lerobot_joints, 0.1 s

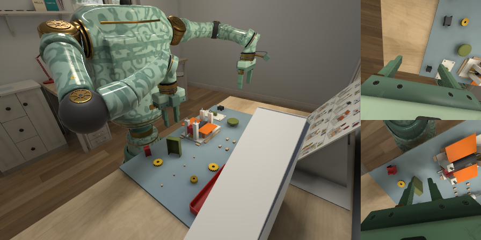R joints 73 21 -87 128 111 -123 -21, 296 -40 133, 0 0 -100, 21 98 1, 35. L joints 55 87 -58 118 114 -99 61, 367 433 160, 0 0 -100, 0 -100 0, 93. Torso joints 328. Base. Camera 712 -423 450, -61 63 -49, 74 67 -7
{"right_j1.pos": 73.0, "right_j2.pos": 20.8, "right_j3.pos": -86.7, "right_j4.pos": 128.1, "right_j5.pos": 111.0, "right_j6.pos": -123.2, "right_j7.pos": -20.5, "right_grip.pos": 32, "left_j1.pos": 54.9, "left_j2.pos": 87.0, "left_j3.pos": -57.5, "left_j4.pos": 117.7, "left_j5.pos": 113.8, "left_j6.pos": -98.9, "left_j7.pos": 60.6, "left_grip.pos": 84, "t1.pos": 327.8, "forward.pos": 0.0, "left.pos": 0.0, "turn_left.pos": 0.0}

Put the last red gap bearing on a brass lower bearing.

{"right_j1.pos": 69.5, "right_j2.pos": 31.3, "right_j3.pos": -87.5, "right_j4.pos": 136.1, "right_j5.pos": 106.2, "right_j6.pos": -121.6, "right_j7.pos": -17.0, "right_grip.pos": 32, "left_j1.pos": 54.9, "left_j2.pos": 86.9, "left_j3.pos": -57.6, "left_j4.pos": 117.7, "left_j5.pos": 113.7, "left_j6.pos": -98.9, "left_j7.pos": 60.7, "left_grip.pos": 84, "t1.pos": 328.1, "forward.pos": -0.1, "left.pos": -0.1, "turn_left.pos": 0.0}
